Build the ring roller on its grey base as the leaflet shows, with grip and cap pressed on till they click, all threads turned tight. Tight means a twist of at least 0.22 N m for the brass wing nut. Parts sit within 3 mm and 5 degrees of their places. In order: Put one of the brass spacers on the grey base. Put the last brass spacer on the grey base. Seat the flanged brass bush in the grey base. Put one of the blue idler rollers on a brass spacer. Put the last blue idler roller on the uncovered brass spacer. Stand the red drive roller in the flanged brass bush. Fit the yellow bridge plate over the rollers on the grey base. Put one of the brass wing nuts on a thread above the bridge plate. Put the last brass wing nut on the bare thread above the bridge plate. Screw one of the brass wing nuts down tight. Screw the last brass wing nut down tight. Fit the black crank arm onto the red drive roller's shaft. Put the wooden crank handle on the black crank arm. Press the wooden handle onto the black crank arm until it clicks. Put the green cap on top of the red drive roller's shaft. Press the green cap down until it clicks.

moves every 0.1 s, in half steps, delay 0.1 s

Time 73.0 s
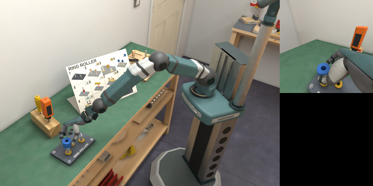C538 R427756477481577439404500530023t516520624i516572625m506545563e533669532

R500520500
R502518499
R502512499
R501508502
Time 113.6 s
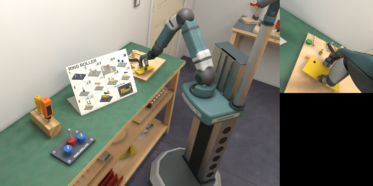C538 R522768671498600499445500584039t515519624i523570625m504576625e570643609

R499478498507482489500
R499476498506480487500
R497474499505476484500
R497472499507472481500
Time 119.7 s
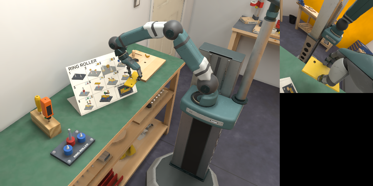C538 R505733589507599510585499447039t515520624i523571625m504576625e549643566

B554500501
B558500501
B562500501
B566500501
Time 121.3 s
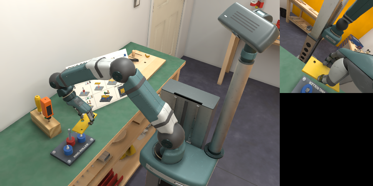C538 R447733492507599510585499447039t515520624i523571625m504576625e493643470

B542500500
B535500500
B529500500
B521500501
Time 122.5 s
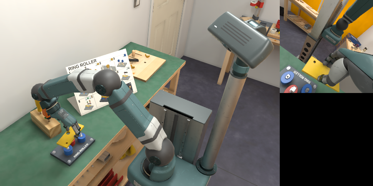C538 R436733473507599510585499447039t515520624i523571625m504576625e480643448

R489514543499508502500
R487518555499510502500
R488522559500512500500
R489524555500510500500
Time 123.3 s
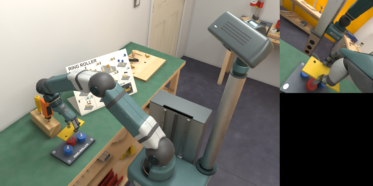C538 R432742490508599508578499438039t515520624i523571625m504576625e474654460

R501496498500500500500
hold
hold
R501500503497498501500
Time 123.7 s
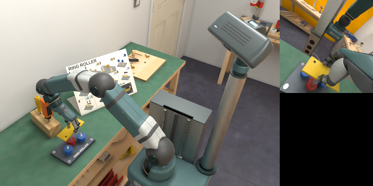C538 R432742490508599508578499438039t515520624i523571625m504576625e474655460

R501502503497496503500
R501504503497498501500
R502508501
R500514500
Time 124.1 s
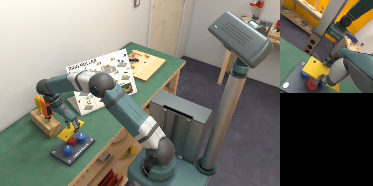C538 R432744490507599507580498439039t515520624i523571625m504576625e473655460

R500516500
R503516499
R503514499
R500510500
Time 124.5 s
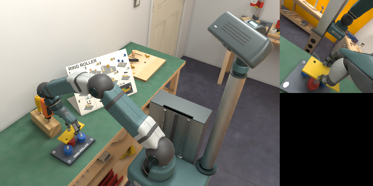C538 R432748490507599507580498439039t515520624i523571625m504576625e472657461

R500508500
R502506501
R502504501
hold
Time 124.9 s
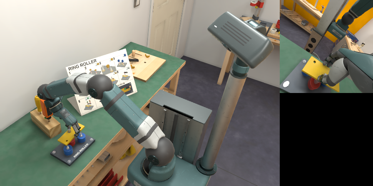C538 R432750490507599507580498439039t515520624i523571625m504576625e472658461

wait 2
R501498498500502500500
R501498498503504499500
R501506498
R501516498
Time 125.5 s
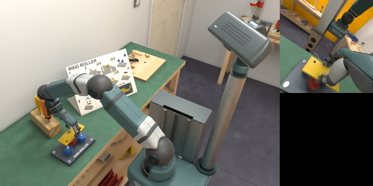C538 R432751490508599508579499438039t515520624i523571625m504576625e471658461

R501522498
R500520500
R500516500
R502512501
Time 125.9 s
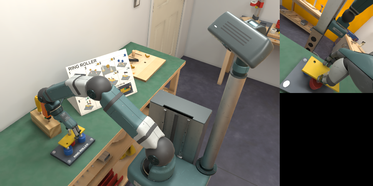C538 R432755490508599508579499438039t515520624i523571625m504576625e470660462

R502508501
R500506500
R500506500
R500506500
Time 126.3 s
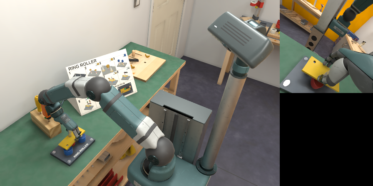C538 R432758490508599508579499438039t515520624i523571625m504576625e469662462

R502508501497498501500
R502510501497496501500
R502510501497496503500
R501506503
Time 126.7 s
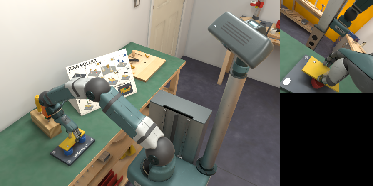C538 R432760490508599507579498439039t516520624i523571625m504576625e469663463

hold
hold
hold
R500498500
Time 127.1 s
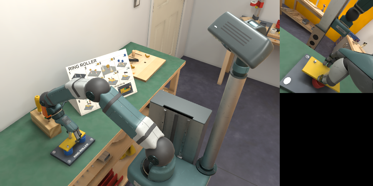C538 R432762490507600506580498440039t515520624i523571625m504576625e469663463

hold
hold
hold
Rm501485495
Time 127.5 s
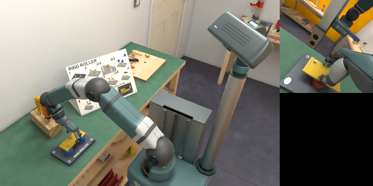C538 R432762490506600506580499440036t515521624i523567624m503577625e469663463

R502500494t504533487i499494497m501485495
Rt502513496i500517506m501491497
Rt500494501i500532510m500497499
R506498496t499489501i500531508m500500499
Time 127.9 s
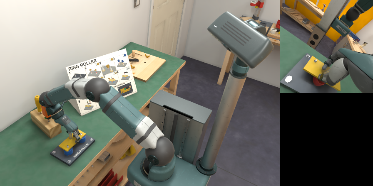C538 R431762490506600507580499440029t516523624i521554620m504580625e469663463

R503494497t499489500m500501500
R500492500t500493500
R500488500
R500478500
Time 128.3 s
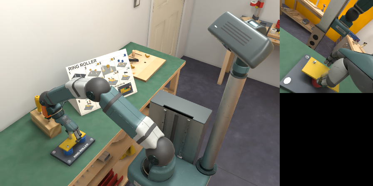C538 R432760490507600507580499440051t515513624i521580626m504580625e469663463

R500468500
R500460500
R500456500
R500452500
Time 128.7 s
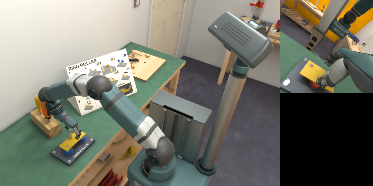C538 R432753490506600507580499440052t515513624i521580626m504580625e471659462

R501448498
R501450498505506498500
R499456497511514493500
R499464497513518492500
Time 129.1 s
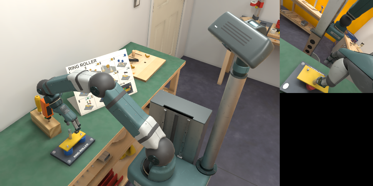C538 R432742490508599509578500437052t515513624i521580626m504580625e474655460

R501470498515520493500
R501472498517524493500
R501476496521526495500
R501482496525530494500
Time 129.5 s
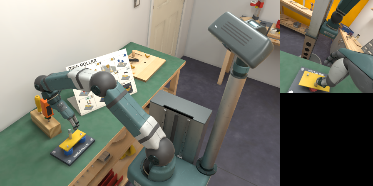C538 R432735490515597520567504426052t515513624i521580626m504580625e475652458

R503486497527536495500
R503488497533542497500
R503490497536548500500
R505492498538554505500
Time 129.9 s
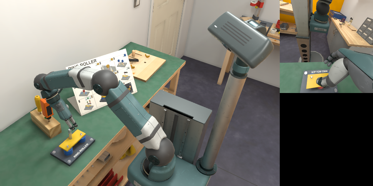C538 R433732489526590535543521412052t515513624i521580626m504580625e477649456

R504494499541562510500
R506494500543570515500
R506496500541576521500
R508496501541584529500
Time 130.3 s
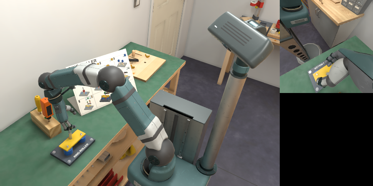C538 R434731489539580546496551414052t515513624i521580626m504580625e483642453

R509496503537590534500
R511496504532594541500
R511496504526596547500
R511494504519596549500
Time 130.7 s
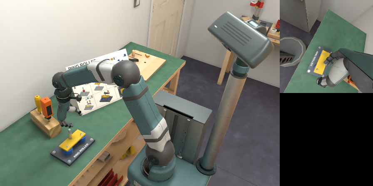C538 R437730489546581536432559455052t515513624i521580626m504580625e496632447

R512494502511592553500
R512496502505590553500
R512496502496584552500
R512498502492578548500
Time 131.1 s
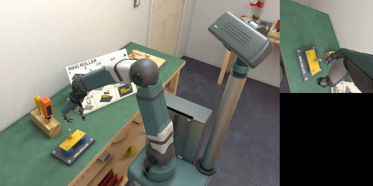C538 R439730489530594514405527518052t515513624i521580626m504580625e512625440

R514498503488570547500
R513498505485562541500
R513500505483556536500
R512502502482548532500
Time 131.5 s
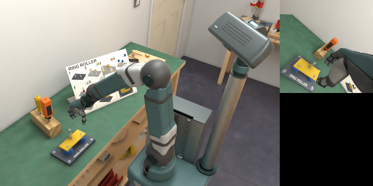C538 R441730489500600496422502563052t515513624i521580626m504580625e521622435

R510500501484542528500
R509500503484536522500
R508502503485532518500
R506502502486528516500
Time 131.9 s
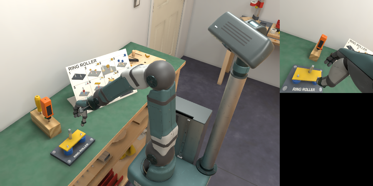C538 R442730489477597488445498584052t515513624i521580626m504580625e524621433

R506502500486524514500
R506500500488522511500
R506500502488518509500
R504500501494510506500
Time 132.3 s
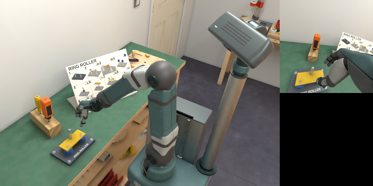C538 R443730489465592483461502592052t515513624i521580626m504580625e525621432

hold
R500500500500500500500
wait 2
Rt500498501i500504501m500495498
Rt500490501i498512501m500482489
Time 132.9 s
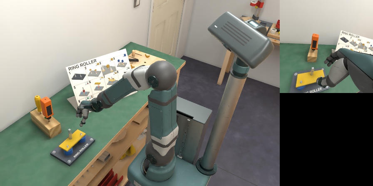C538 R443730489463591482464503593052t515513624i521580626m504580625e525621432

Rt500481500i496520499m501469471
Rt500478498i495520497m502470458
Ri496514497m502484464
Rm501494479
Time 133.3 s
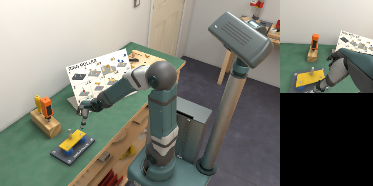C538 R443730489463591482464503593066t515493624i517602625m505546589e525621432

Rt500497499m500499492
Rm500499496
hold
B496500500
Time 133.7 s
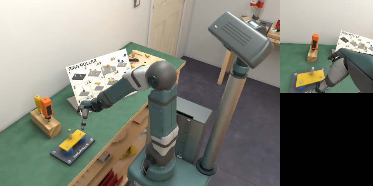C538 R443730489463591482464503593071t515488623i515606624m506544575e525621432

B489500500
B481500500
B473500500
B466500500
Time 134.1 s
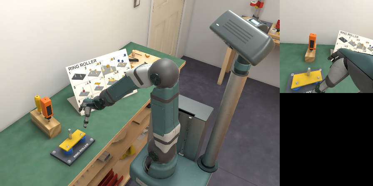C538 R446730494463591483464503593072t515488623i515606624m506543574e527621436

B459500499
B453500499
B447500499
B442500499
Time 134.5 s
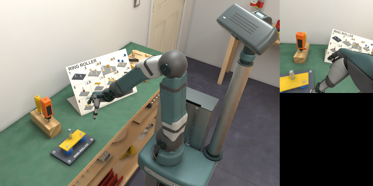C538 R455730510463591483464503593072t515488623i515606624m506543574e536621451

B438500499
B435500500
B432500500
B430500499
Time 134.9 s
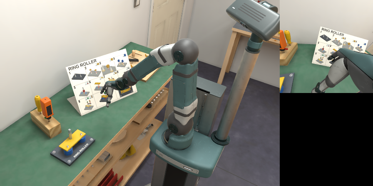C538 R469730534463591483464503593072t515488623i515606624m506543574e550621474

B429500499
B429500499
B430500499
B432500499
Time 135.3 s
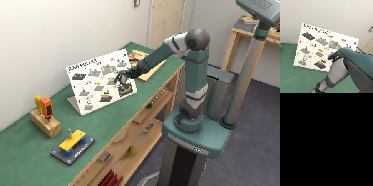C538 R485730561463591483464503593072t515488623i515606624m506543574e566621501

B435500499
B439500500
B443500500
B448500499
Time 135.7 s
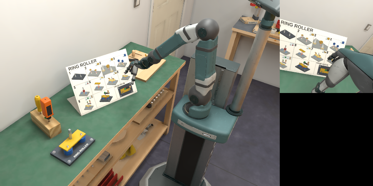C538 R500730585463591483464503593072t515488623i515606624m506543574e580621525

B454500499
B460500500
B467500500
B474500500
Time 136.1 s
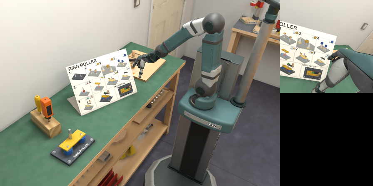C538 R510730602463591483464503593072t515488623i515606624m506543574e591621543

B482500500
B490500500
B497500498
B500500490
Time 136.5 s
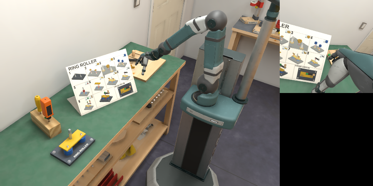C538 R513730608463591483464503593072t515488623i515606624m506543574e595621551

B500500477
R501500503 B500500463
B500500450
B500500441
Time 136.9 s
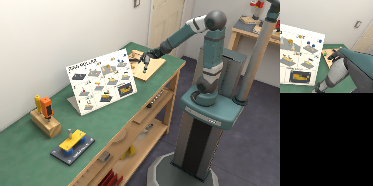C538 R518730616462591486472503596072t515488623i515606624m506543574e595621552

R500500500 B500500434
B500500428
B500500426
B500500426
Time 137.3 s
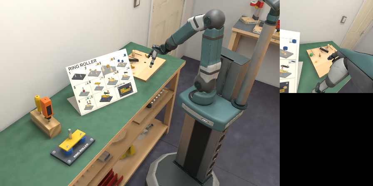C538 R532730634460591494493503600072t515488623i515606624m506543574e594621555

B500500429
B500500435
B500500443
B500500452
